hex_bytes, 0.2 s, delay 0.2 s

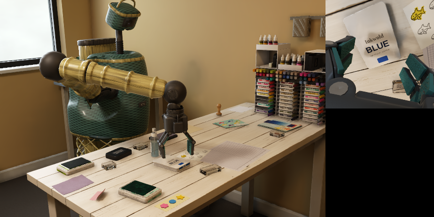R 36 486 1265, 1 100 0, 98 -1 20, 95. Base. Camera 542, -1 24 97, 100 3 0

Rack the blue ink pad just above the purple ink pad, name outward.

7E680C81482D92F72C27A800800800
